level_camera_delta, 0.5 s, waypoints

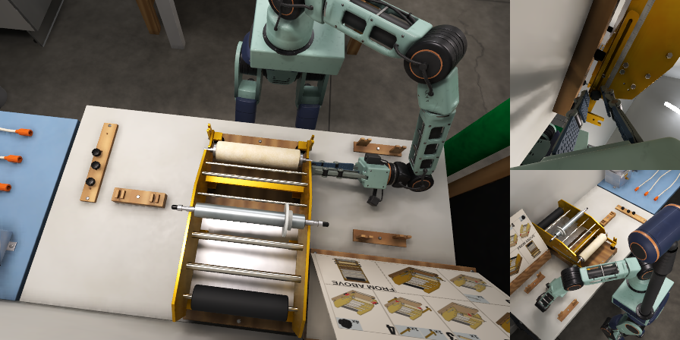R 188 795 283, -100 1 8, -6 -77 -64, 29. Base. Camera 871, 1 94 33, 100 -1 0

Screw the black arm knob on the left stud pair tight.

R500501501463501504489 B500500500
